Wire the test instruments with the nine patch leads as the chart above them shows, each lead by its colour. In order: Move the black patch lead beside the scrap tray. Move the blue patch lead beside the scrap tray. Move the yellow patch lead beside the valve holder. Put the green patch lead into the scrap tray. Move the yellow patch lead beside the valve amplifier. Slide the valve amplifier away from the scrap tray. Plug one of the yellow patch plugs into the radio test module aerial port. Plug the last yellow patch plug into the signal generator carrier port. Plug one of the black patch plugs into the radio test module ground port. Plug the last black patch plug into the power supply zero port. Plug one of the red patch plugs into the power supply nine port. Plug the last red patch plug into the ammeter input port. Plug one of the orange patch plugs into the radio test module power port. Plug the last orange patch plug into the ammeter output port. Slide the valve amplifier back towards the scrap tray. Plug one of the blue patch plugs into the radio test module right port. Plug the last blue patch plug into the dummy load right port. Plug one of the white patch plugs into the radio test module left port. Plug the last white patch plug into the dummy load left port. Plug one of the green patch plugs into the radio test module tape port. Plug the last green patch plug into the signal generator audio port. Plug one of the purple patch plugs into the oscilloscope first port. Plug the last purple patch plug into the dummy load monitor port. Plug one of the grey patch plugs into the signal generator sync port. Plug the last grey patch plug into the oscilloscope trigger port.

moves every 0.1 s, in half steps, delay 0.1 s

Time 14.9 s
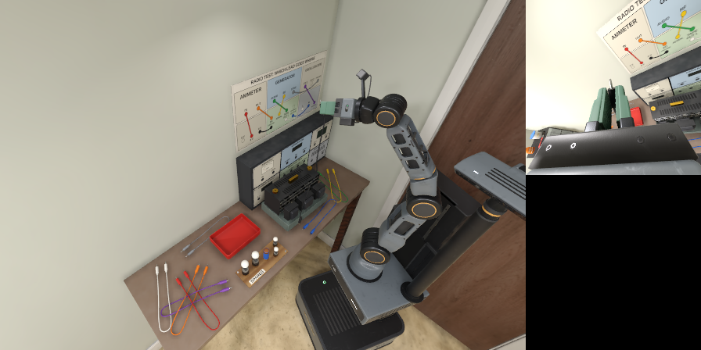C543 R549601439423527557563542565010e633656392

hold
hold
hold
hold
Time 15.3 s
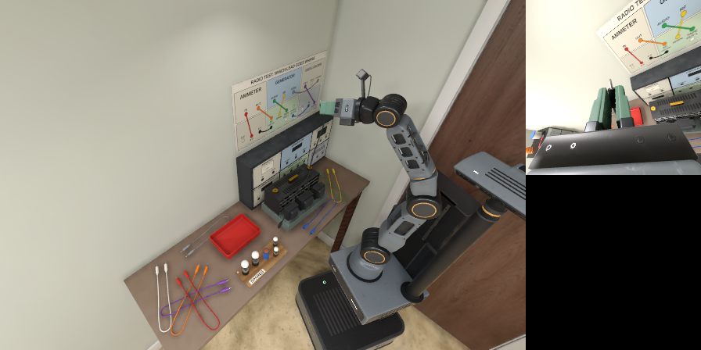C543 R549601439423528557563542565010e633656392

hold
hold
hold
hold
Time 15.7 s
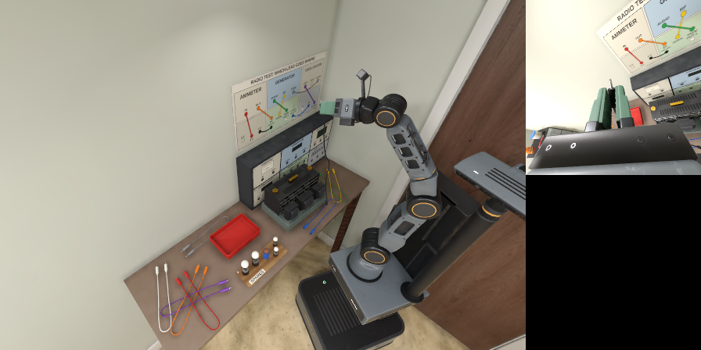C543 R549601439423528557563542565010e633656392

hold
hold
hold
hold
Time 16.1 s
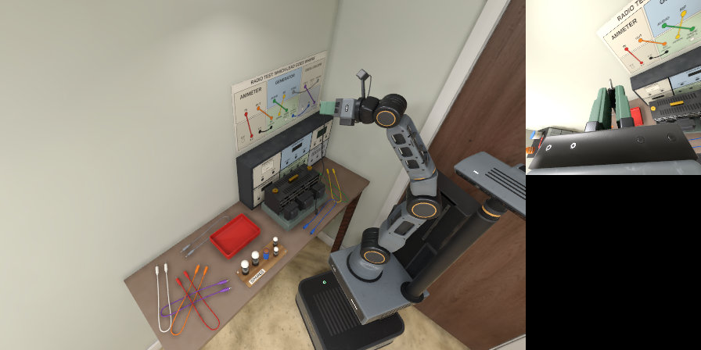C543 R549601439423528557563542565010e633656392

hold
hold
hold
hold
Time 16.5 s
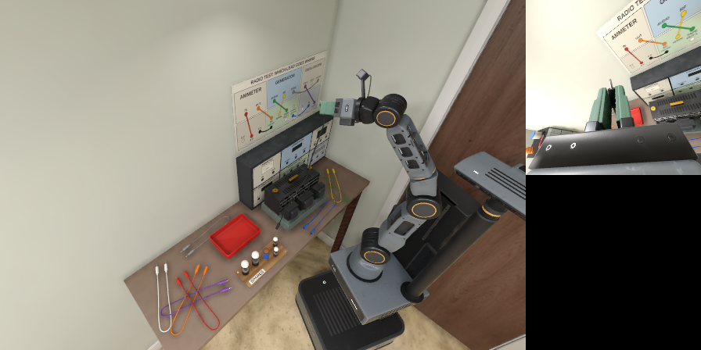C543 R549601439423528557563542565010e633656392

hold
hold
hold
hold
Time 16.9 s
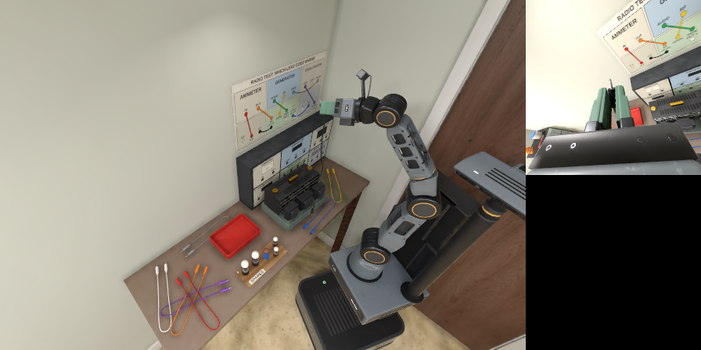C543 R549601439423528557563542565010e633656392

hold
hold
hold
hold
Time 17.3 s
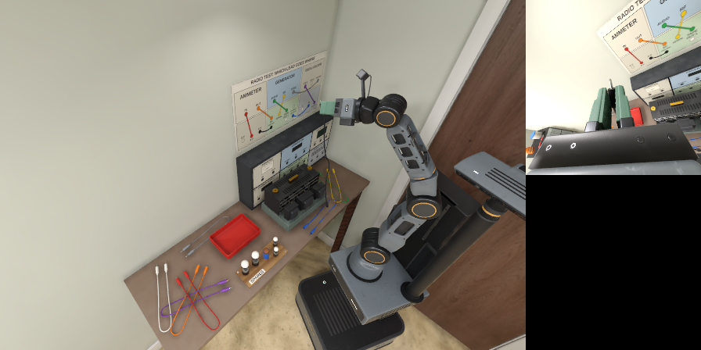C543 R549601439423528557563542565010e633656392

hold
hold
hold
hold
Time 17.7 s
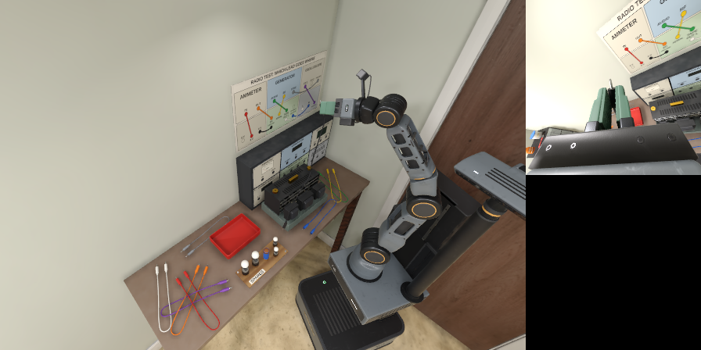C543 R549601439423528557563542565010e633656392

hold
hold
hold
hold
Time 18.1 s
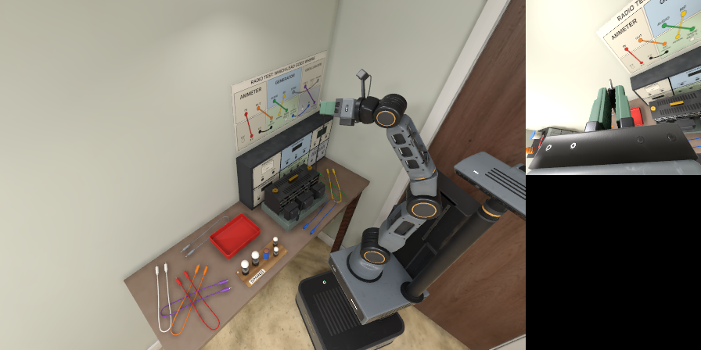C543 R549601439423528557563542565010e633656392

hold
hold
hold
hold
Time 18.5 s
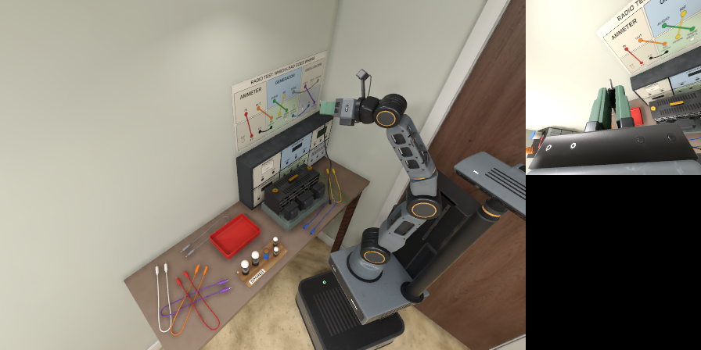C543 R549601439423528557563542565010e633656392

hold
hold
hold
hold
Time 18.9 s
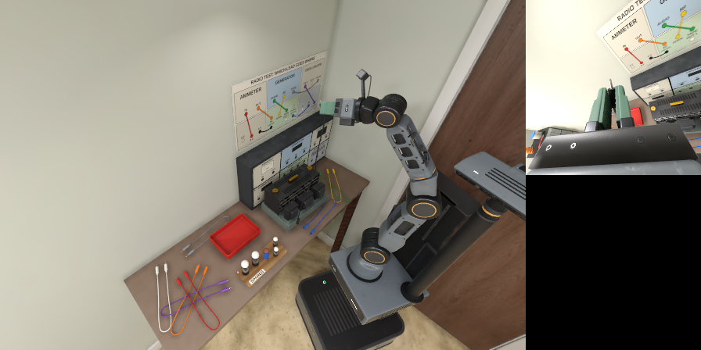C543 R549601439423528557563542565010e633656392

hold
hold
hold
hold
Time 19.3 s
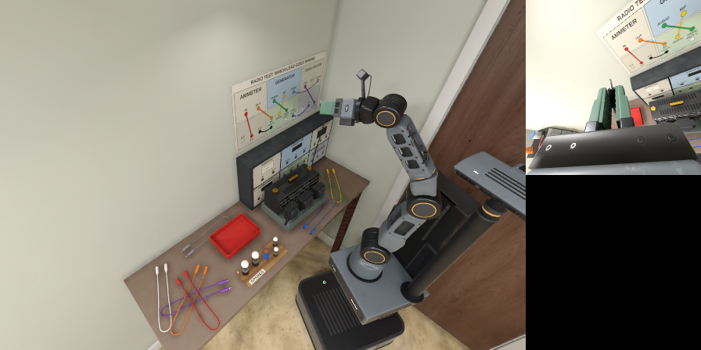C543 R549601439423528557563542565010e633656392

hold
hold
hold
hold
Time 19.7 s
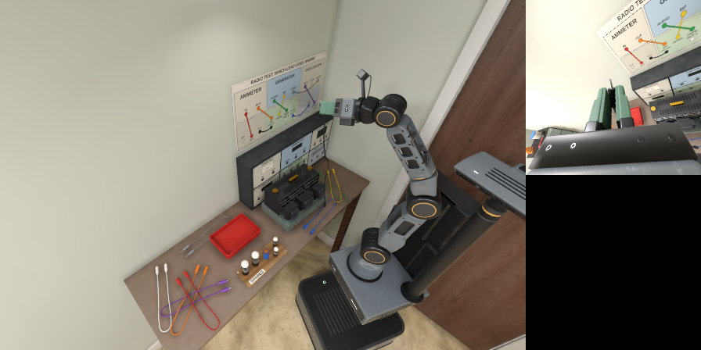C543 R549601439423528557563542565010e633656392

hold
hold
hold
hold
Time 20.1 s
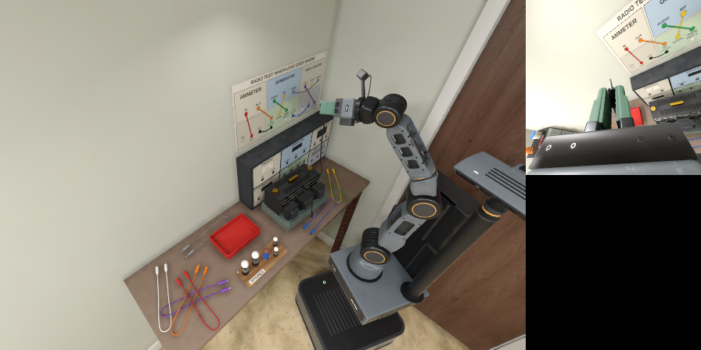C543 R549601439423528557563542565010e633656392

hold
hold
hold
hold
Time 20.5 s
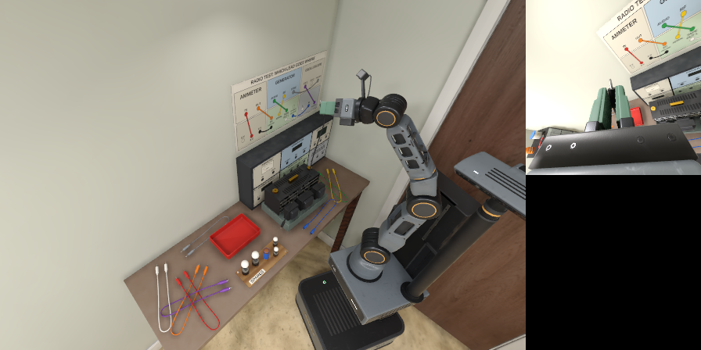C543 R549601439423528557563542565010e633656392

hold
hold
hold
hold
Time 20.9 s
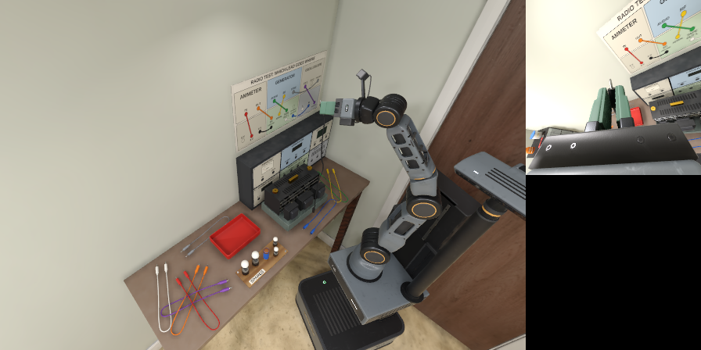C543 R549601439423528557563542565010e633656392

hold
hold
hold
hold
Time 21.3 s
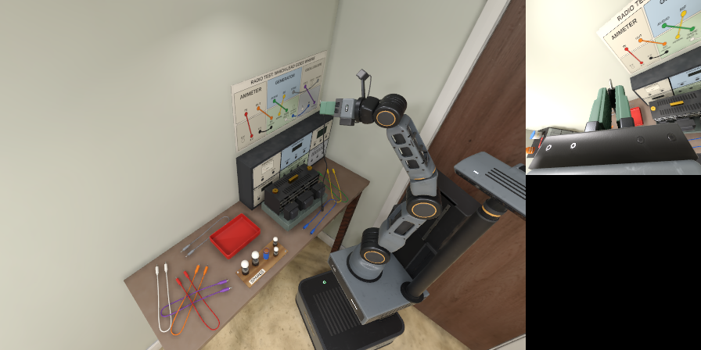C543 R549601439423528557563542565010e633656392

hold
hold
hold
hold
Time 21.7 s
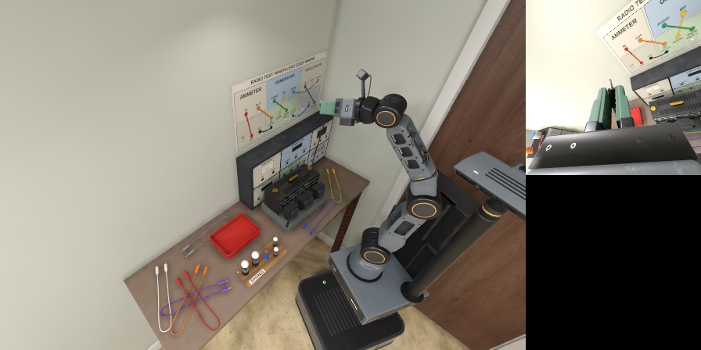C543 R549601439423528557563542565010e633656392

hold
hold
hold
hold
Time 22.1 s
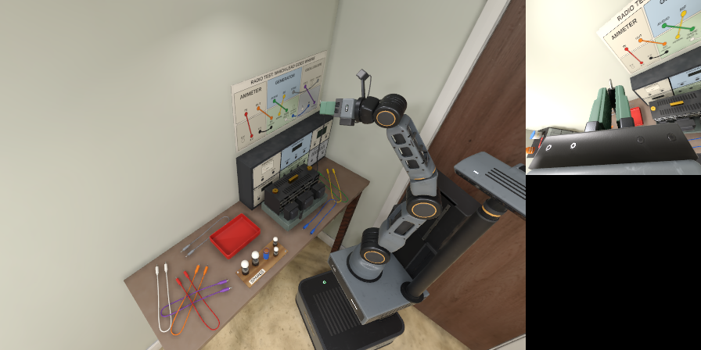C543 R549601439423528557563542565010e633656392

hold
hold
hold
hold
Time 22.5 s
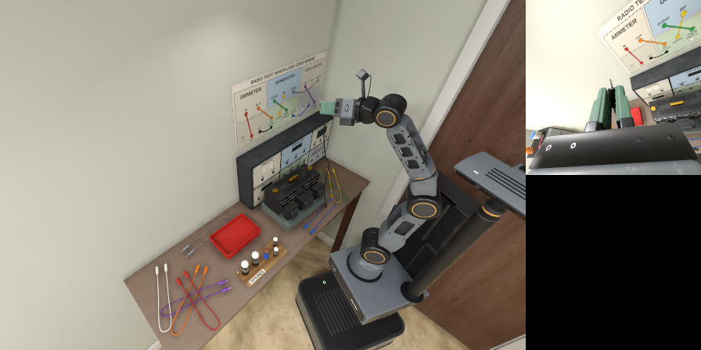C543 R549601439423528557563542565010e633656392

hold
hold
hold
hold
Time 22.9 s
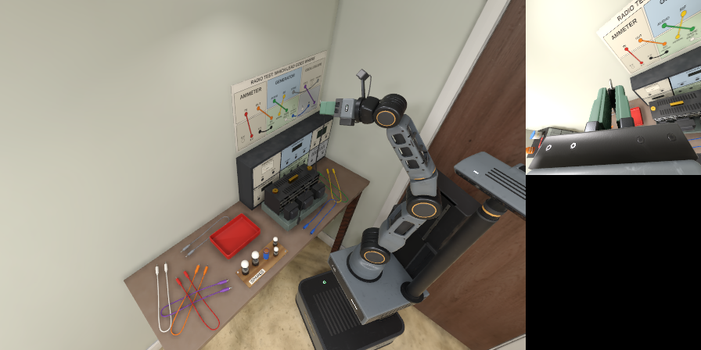C543 R549601439423528557563542565010e633656392

hold
hold
hold
hold
